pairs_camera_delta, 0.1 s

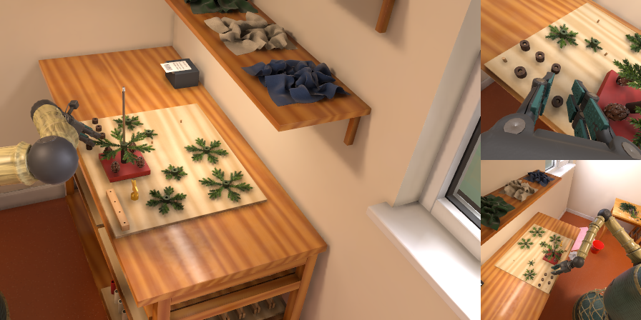R -528 -84 1987, 37 27 89, 76 46 -45, 35. Camera 2084, 12 -79 -61

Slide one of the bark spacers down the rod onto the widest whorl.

position x=+0 y=+0 z=+0 rotation rx=+0.1 ry=-0.4 rz=-0.3
